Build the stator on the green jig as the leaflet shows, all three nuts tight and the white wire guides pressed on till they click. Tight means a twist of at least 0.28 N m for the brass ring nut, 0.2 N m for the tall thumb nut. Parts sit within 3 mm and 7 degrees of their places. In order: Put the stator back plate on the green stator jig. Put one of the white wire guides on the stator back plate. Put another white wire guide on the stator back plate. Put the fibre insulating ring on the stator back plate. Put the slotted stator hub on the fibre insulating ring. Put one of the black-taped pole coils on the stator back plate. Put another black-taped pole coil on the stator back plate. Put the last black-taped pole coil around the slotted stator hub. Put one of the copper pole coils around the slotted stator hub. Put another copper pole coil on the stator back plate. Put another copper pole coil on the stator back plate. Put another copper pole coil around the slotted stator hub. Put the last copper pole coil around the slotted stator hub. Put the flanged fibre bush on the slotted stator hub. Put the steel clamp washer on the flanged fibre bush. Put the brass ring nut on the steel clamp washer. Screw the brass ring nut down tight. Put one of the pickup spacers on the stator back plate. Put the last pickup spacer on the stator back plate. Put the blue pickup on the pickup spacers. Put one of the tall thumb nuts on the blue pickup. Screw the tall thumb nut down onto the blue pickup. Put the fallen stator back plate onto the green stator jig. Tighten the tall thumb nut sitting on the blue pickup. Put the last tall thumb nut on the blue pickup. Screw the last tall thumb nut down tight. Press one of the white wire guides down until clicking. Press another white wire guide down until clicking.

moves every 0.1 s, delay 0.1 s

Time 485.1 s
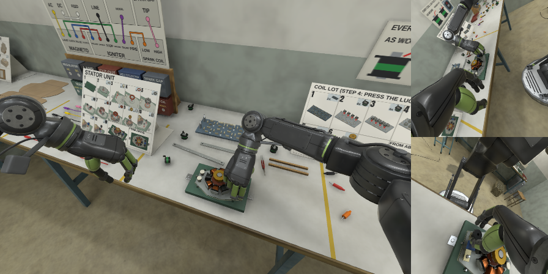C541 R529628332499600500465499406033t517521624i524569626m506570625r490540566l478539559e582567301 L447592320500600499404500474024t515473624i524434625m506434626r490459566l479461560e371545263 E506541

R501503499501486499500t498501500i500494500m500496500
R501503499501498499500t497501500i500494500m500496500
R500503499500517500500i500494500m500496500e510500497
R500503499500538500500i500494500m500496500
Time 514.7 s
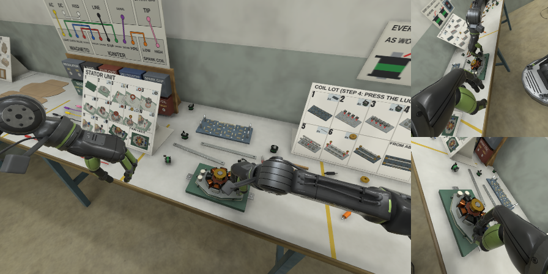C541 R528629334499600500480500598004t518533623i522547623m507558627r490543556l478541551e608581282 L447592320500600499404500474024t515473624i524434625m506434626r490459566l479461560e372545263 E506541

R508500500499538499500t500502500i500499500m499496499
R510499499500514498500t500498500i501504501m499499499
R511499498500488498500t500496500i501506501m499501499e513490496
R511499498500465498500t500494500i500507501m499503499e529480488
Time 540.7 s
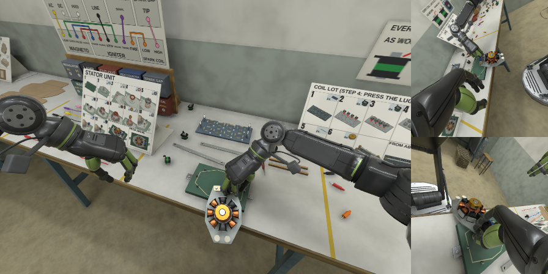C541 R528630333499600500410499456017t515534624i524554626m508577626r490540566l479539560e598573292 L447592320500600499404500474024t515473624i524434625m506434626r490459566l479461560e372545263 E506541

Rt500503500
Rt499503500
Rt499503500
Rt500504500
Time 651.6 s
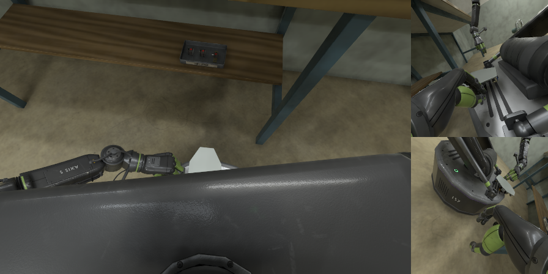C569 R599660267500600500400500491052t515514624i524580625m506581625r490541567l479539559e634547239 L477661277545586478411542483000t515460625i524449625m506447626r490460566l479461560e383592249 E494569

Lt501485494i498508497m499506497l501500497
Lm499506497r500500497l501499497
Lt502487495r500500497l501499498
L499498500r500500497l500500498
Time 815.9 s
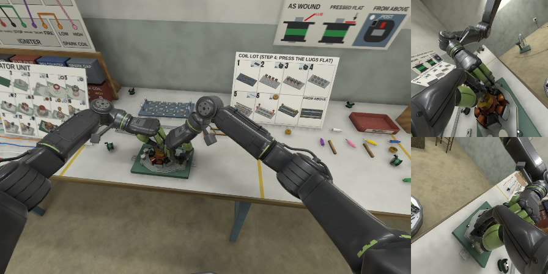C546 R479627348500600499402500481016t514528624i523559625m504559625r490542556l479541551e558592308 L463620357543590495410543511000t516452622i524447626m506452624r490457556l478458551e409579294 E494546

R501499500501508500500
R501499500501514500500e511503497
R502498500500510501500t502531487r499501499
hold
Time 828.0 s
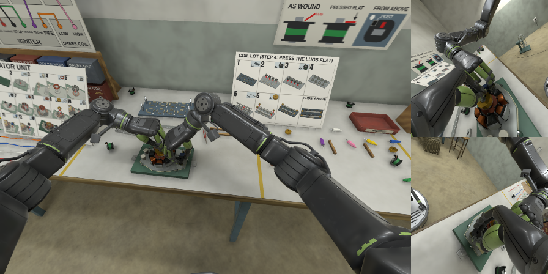C546 R479626348500600500406500467017t514527624i524559626m506560625r490541557l479541552e557588310 L463620357543590495410543511000t516452622i524450626m506452623r490457557l479458552e409579294 E494546

R501498500500531500500 Lt500497499i498504498m500501499
R501498500500519501500 Lr500500501l500501501
Rr500501499 Lt500496499i498505498
Lt500495498m500502499
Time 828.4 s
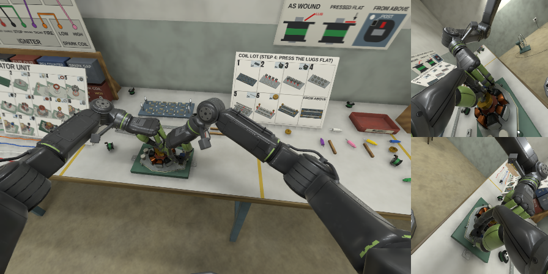C546 R479626348500600500400500499017t514527624i524559626m507560625r490542556l478542551e563592307 L463620357543590495410543511000t516453622i525450626m506452624r490457557l478458552e409579294 E494546

Lt500496499
Lt500497499i498504498m500501500
hold
Lt500498499r500501501
Ll501500501
R501498500500504500500 Lt500497499
R501499500500520499500 Lt500495498i498506498m500502499
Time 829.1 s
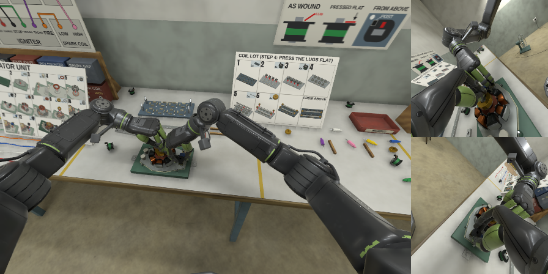C546 R479626348500600500400500500017t514527624i524559626m507560625r490543556l478542551e563592307 L463620357543590495410543511000t516453622i525449626m506452624r490458559l478459553e409579294 E494546

R501499500500531500500 Lr500499499l500500499
R501498500500522501500
R501498499500508500500
hold
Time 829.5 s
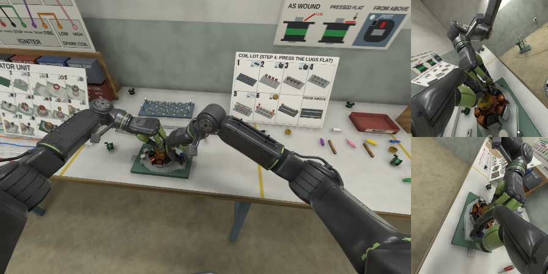C546 R479626348500600500405500532017t515527624i524559626m507560625r490543556l478542551e566595305 L463620357543590495410543511000t516453622i525449626m506452624r490458558l478459553e409579294 E494546

hold
R501499500500518500500t504519494
R501499500500533500500
R501498499500524501500
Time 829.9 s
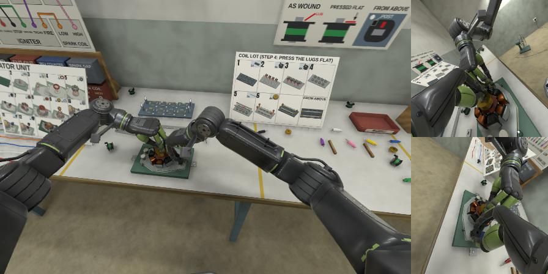C546 R479627348500600500413500549017t515527624i524559626m507560625r490543556l478542551e566596304 L463620357543590495410543511000t516453622i525449626m506452624r490458558l478459552e409579294 E494546

hold
R500498499500501500500
hold
hold
R501498499
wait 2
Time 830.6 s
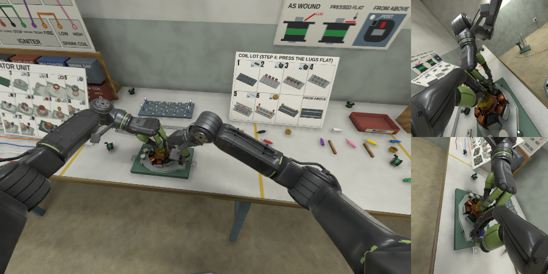C546 R479626348500600500421500561017t515527624i524559626m506560625r490543556l478542551e566598303 L463620357543590495410543511000t516453622i525449626m506452624r490458558l478459552e409579294 E494546

hold
R501498499500518500500
R501498499499533500500
R500498499500524500500e489503498
hold
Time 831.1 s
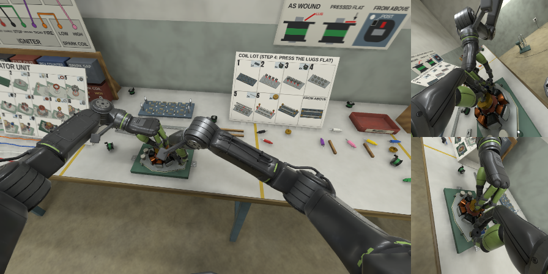C546 R479626348499600500441500581017t515527624i524559626m506560625r490543556l478542551e563600302 L463620357543590495410543511000t516452622i525449626m506452624r490458558l478459552e409579294 E494546

hold
Rt503513497i498491497m499494497
hold
R501498499
Rt502507499i499496499m500497499
R501497499t500501500i501500500m501500500
R501496499500490500500t500498500i500502500m501502500
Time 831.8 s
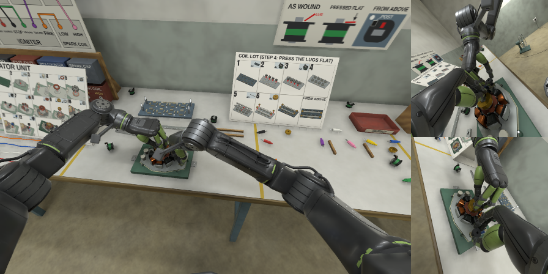C546 R479627348500600500444500583018t515527624i524559626m506561625r490543556l478542551e562600302 L463621357543590495410543511000t516452622i525449626m506452624r490458558l478459552e409579294 E494546

R500497498500473500500t500496500i500504500m500504500
R501498498500461500500t500493499i500511499m500509499r500499502l500499501
R502499499500457500500t500496500i499510499m500508500r500498506l501497503
R502500499500456500500t501500500r500499505l500499504
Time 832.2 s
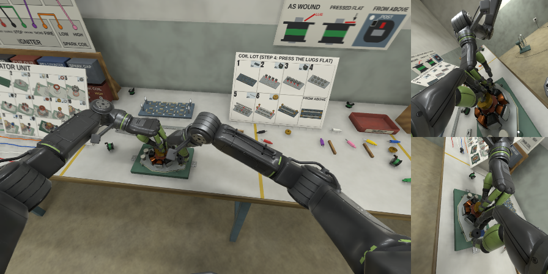C546 R479626348500600500419500558028t515522624i524565626m506566625r490542556l478542551e566596304 L463621357543590495410543511000t516452622i525449626m506452624r490458558l478459552e409579294 E494546

R500499499500456500500t500502500m500504501r500499503l500499503
R500499499500456500500t500502500r500500502l500501504
R501499499500457500500r500500502
R501499499500466501500i500499500r500500502
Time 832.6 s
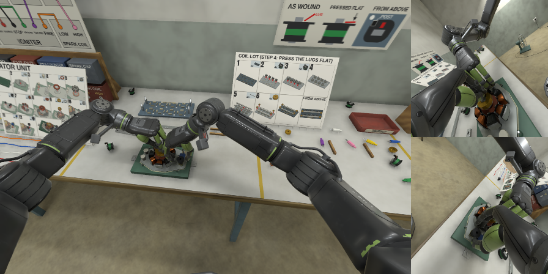C546 R479626348501600500400501495034t515522624i523571625m506571625r490540562l478540556e563589309 L463621357543590495410543511000t516452622i525449626m506453624r490458558l478459552e409579294 E494546

R502499499500483501500r500500502l500500501
R503500499501486500500m500499500r500500502l500499501
R501500499501472499500r500500502l500499501
R500500498500471500500r500500502l500499502
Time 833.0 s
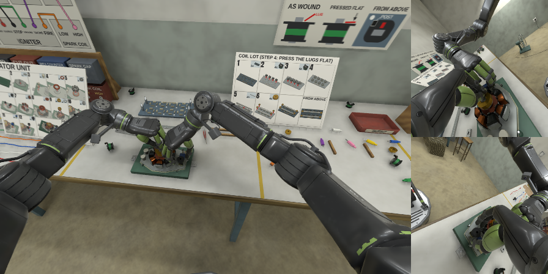C546 R480626348500600500409500459033t515522624i523570625m506571625r490541564l478540558e556585311 L463621357543590495410543511000t516452622i525449626m506453624r490458558l478459552e409579294 E494546

R498500498500487500500l500499502 Lt500496498
R500501499500499499500t500505500i500496500m500495500
R501500499 Lt500494498i497506497m500502499
Rt500505500i500496500m500495500 Lt500492497i497507497m500503498r500500499
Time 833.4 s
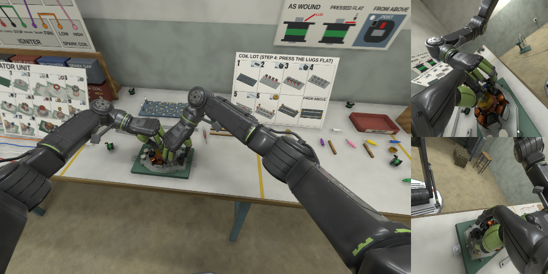C546 R480626347499600500422499438031t515524624i523569625m506569625r490540566l479539560e549582313 L463621357543590495411543511000t516453622i525449626m506453624r490458558l478459552e409580294 E494546

Rt500499500i500496500m500495500 Ll500499499
Rt500499500i500496500m500495500 Lt500494498i497506497m500502499
Ri500496500m500495500
Ri500496500m500499500
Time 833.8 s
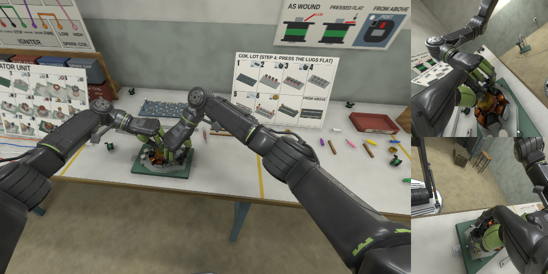C546 R479626347499600500421500438023t515525624i523563625m506562626r490540566l479539560e548582313 L463621357543590495410543511000t516453622i524449626m506453624r490458557l478458552e409579294 E494546

Ri500496500 Li498507497
Ri500496500m500500499
Rt500506499i500499499m500496498
Rt501513497i499496498m500493497r500500497l500501498 Lt500495498i498506497
Rt502520495i499492497m500490496l501500497
Rt501517496r500500497l501501497
R501499500500510499500t501519494i499491497m499490496r500500497l501501497 Ll501500501
